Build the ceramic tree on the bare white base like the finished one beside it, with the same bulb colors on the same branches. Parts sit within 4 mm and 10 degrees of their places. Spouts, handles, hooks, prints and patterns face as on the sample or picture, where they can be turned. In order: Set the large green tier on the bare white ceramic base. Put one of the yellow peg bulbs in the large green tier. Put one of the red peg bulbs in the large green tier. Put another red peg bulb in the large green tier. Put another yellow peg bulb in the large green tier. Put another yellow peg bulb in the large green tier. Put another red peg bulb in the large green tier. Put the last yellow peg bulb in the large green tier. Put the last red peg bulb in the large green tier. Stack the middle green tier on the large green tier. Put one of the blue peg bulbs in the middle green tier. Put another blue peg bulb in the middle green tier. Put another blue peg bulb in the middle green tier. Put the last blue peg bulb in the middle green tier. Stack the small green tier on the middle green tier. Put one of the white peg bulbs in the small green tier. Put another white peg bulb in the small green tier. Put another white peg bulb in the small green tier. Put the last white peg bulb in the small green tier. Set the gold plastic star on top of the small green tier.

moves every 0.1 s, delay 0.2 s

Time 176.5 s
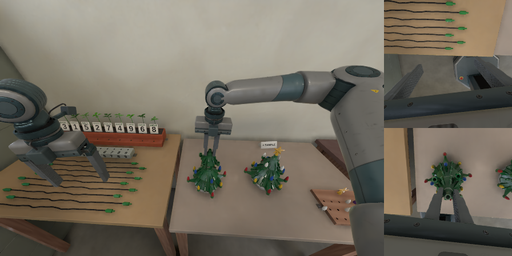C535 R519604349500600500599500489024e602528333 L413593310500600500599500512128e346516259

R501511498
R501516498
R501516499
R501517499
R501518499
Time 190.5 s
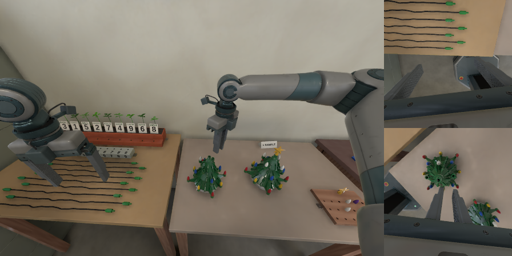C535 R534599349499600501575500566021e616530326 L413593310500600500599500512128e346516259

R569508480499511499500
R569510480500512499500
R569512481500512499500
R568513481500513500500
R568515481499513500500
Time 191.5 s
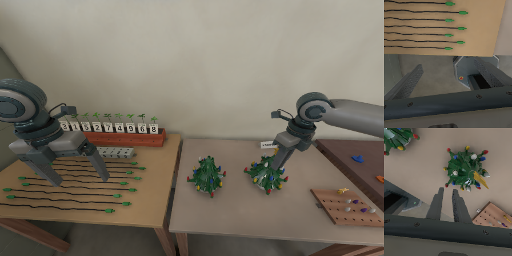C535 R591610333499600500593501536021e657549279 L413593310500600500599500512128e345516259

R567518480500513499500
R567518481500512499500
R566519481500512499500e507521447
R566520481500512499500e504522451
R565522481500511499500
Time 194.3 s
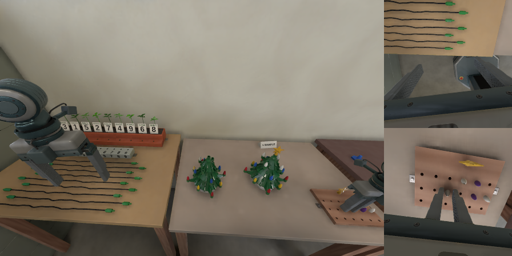C535 R666652313500600500600500495021e664568230 L413593310500600500599500512128e345516260

hold
hold
hold
R499497499
R498487499
R493476500500498500500
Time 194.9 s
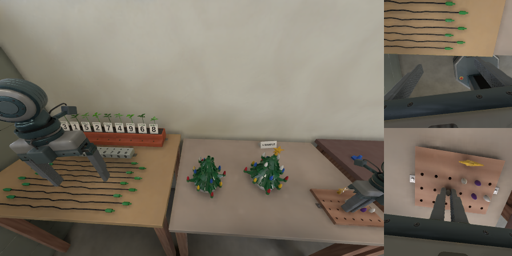C535 R666652313500600500600500494011e664568230 L413593310500600500599500512128e345516260

R477469503500494500500e500501500
R459468507500489500500e501499505
R445470509500483500500e501499514
R438473510500479500500
R437476510500477500500
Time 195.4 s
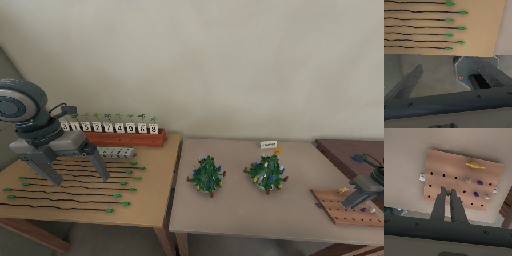C535 R658642315500600500600500502011e664568231 L413593310500600500599500512128e345516260

R439479510500476500500
R442481509500476501500
R445482508500476501500
R448484507500476501500
R450485507500475501500
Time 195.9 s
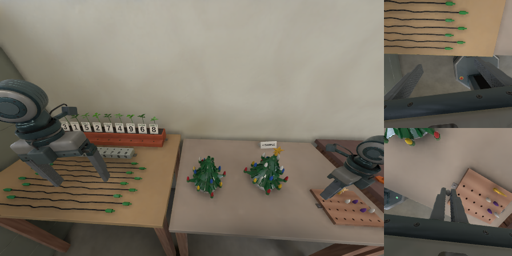C535 R633633319501600500593499536011e665564242 L413593310500600500599500512128e345516260

R451486507500475501500
R452486508500475501500
R453486508500476500500
R455487507500476500500
R455487506500476501500
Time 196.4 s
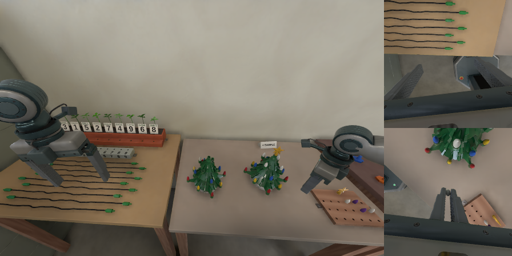C535 R612627323500600500574500567011e664558257 L413593310500600500599500512128e345516260

R456487506500475501500
R456487506500475501500e486483543
R456488507500475500500e484482546
R456488507500476500500e482478545
R456488507500476500500e479480546
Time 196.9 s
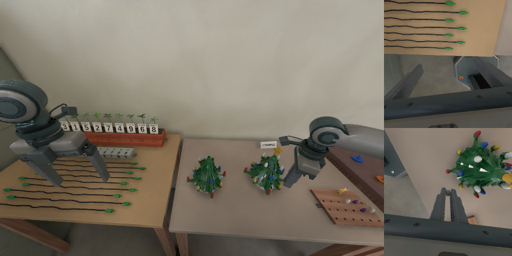C535 R593622326500600500545500589011e659552275 L413593310500600500599500512128e345516260

R456487506500476501500
R456487506500476501500
R455488506500476501500
R455488507500475500500
R454488507500475500500
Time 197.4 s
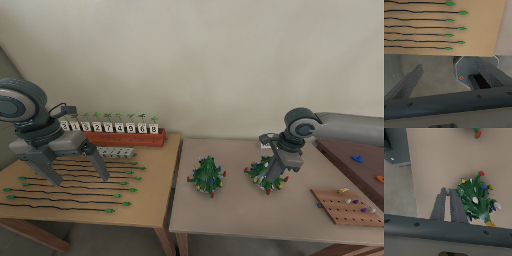C535 R574617329500600500511500599011e649544294 L413593310500600500599500512128e346516260

R453488507500475501500e464482542
R452488507500476501500e461482541
R450488507500476501500e459482540
R448489508500476501500
R446489508500476501500
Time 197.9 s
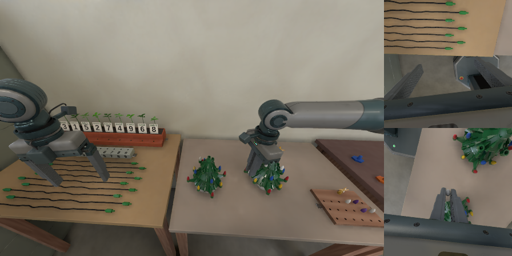C535 R555612332500600500475500597011e634536312 L413593310500600500599500512128e346516259

R443490509500475501500
R440491509500476500500
R436494510501477500500e438491537
R435498510501479501500e437493533
R447507508501483501500
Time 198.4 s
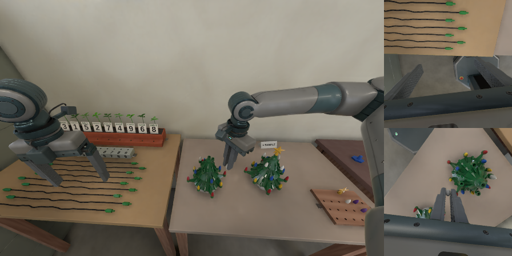C535 R531608337501600499442501582011e611531329 L413593310500600500599500512128e346516259

R463513505500489501500
R481512502
R493506501500498501500
hold
R501500499
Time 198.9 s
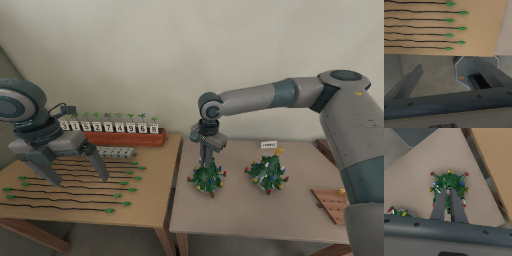C535 R513611339500600500427501569011e596532337 L414593310500600500599500512128e346516259

hold
hold
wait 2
R503500499
hold
hold
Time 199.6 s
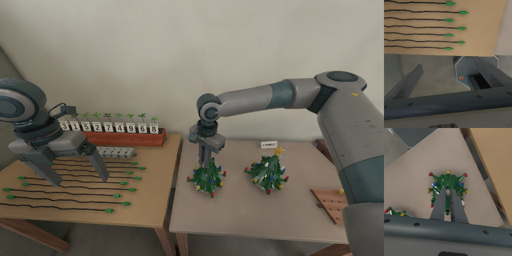C535 R512612340500600500427500568011e596532337 L413593310500600500599500512128e346516259

hold
hold
R501506499
R501512500
R501518500
R501518500
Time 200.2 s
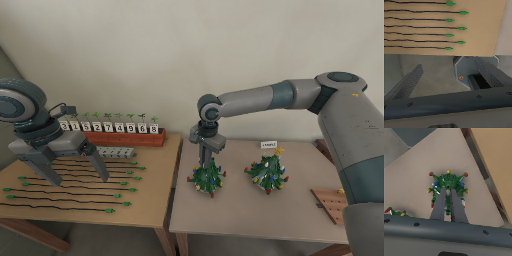C535 R513613340500600499427500568011e597533337 L413593310500600500599500512128e346516259

R500515499
R500511499
R500506499
R501503499
hold
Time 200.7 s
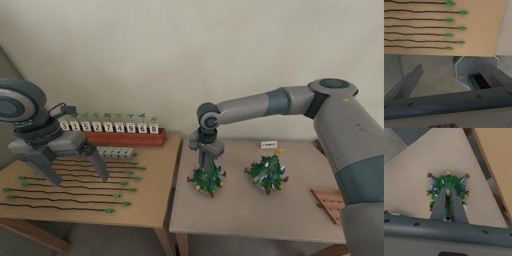C535 R513620340500600500427500568011e596537338 L413593310500600500599500512128e346516259

hold
hold
R501500499500500500510
hold
hold
hold
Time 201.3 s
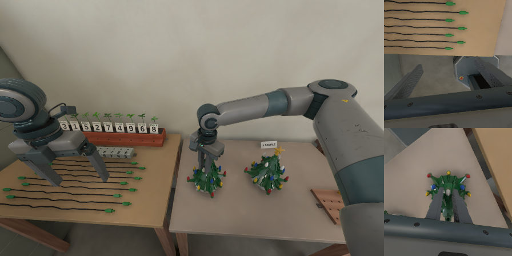C535 R513620340500600500427500568021e596538338 L413593310500600500599500512128e346516259

R501492499
R501479499
R508468498501502500500e509479492
R520463494501505500500
R536470489500510500500
R552481485500515500500
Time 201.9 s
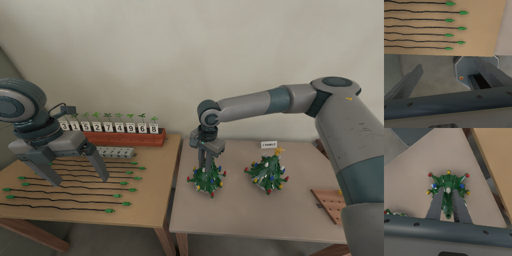C535 R514614340500600500428500569021e599532336 L414593310500600500599500512128e346516259

R562493483499519500500
R565502482500521500500e561506463
R563506482500523500500
R559509483500524500500
R556510484499524499500
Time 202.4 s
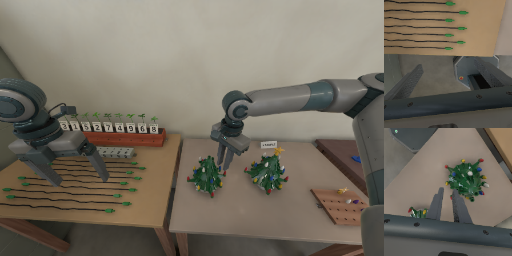C535 R536608333499600500447499585021e623532322 L413593310500600500599500512128e346516259

R553510486499524499500
R551509487499524499500
R550509488500524499500
R549509488500524499500e536517455
R547509489500523499500e534516454
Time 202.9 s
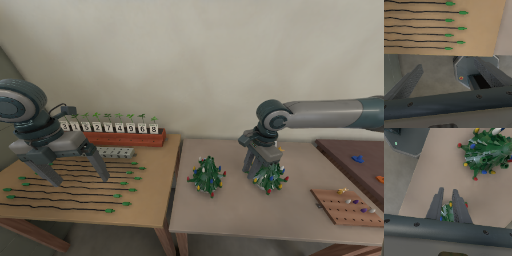C535 R559613328499600500480500598021e643540303 L413593310500600500599500512128e345516259

R547508491500523500500e528517454
R546508491500524500500e526518453
R545508492500524500500
R545509492500524499500
R545508493500524499500
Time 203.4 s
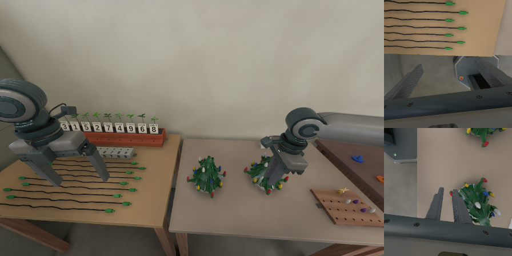C535 R579616324499600500515500599021e656547282 L413593310500600500599500512128e345516259

R545508494500524499500
R545508494500524499500
R545508495500523499500
R545508495500524499500
R546508496500524499500
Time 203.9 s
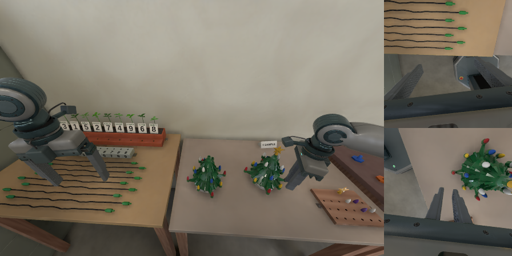C535 R598620321499600500549500587021e663556263 L413592310500600500599500512128e345516260

R546508496500524500500
R547508496500524500500
R548509497500523499500
R548509497500523499500
R549509498500523499500e500510477
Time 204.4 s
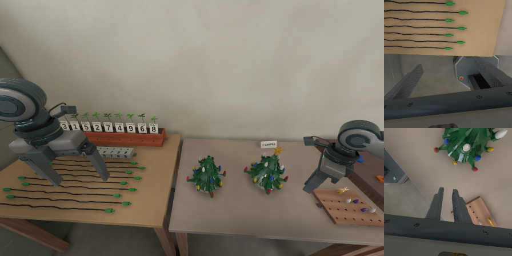C535 R618624320499600500576501565021e665562247 L413592310500600500599500512128e345516260

R551509499500524499500e500511478
R554510500500524499500e499511483
R556511501500524499500
R559512501500524499500
R561514501501523499500
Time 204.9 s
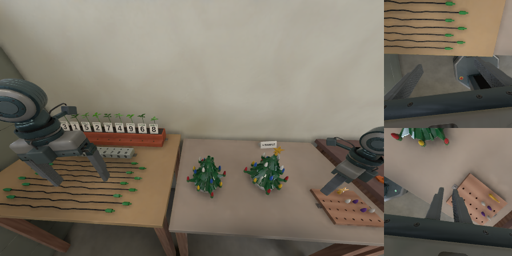C535 R640629320499600499594501535021e664566238 L413593310500600500599500512128e345516260

R563518501501522499500
R563524501501520499500e500502499
R555531501500516499500e500502503
R543540501500511499500
R527540501500507499500
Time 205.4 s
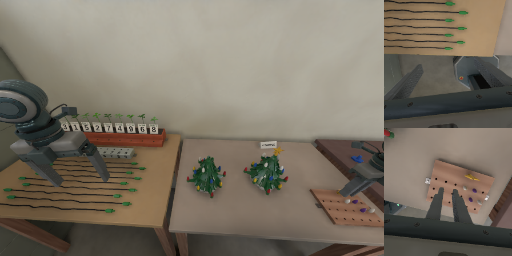C535 R666637321499600500600501503021e664567236 L413593310500600500599500512128e345516260

R514535500
R504524500
hold
hold
R499499499501500499500
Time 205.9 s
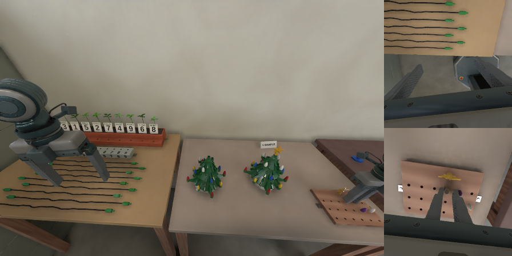C535 R676652321499600499600501494021e664566239 L413593310500600500599500512128e345516260

R499499499
hold
hold
hold
hold
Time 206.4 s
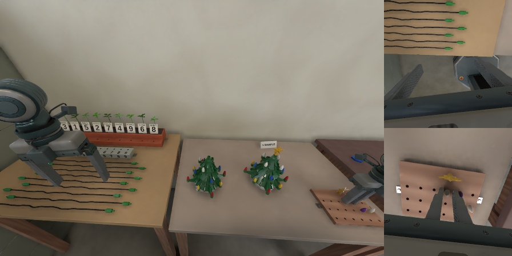C535 R675653321500600500600500494021e664566239 L413593310500600500599500512128e345516260

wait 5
R498498500
hold
R498498499
R498498499
hold
R499498499
hold
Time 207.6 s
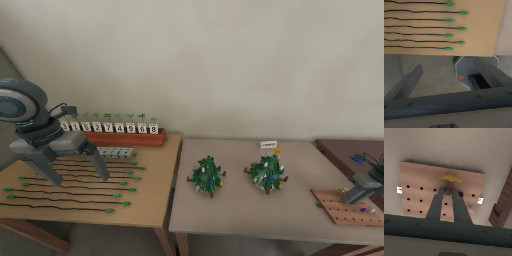C535 R675652321500600500600500494021e664566239 L413593310500600500599500512128e345516260

R500499499500500500489
hold
hold
hold
R498492499
R496481499
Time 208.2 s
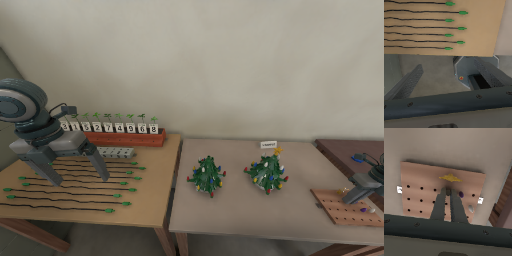C535 R675652321500600500600500494011e664566239 L413593310500600500599500512128e345516260

R486469500
R469464502500501500500e500502497
R452463503500502500500e500501500
R442465504500503500500e500501504
R437467504500504500500e500497511
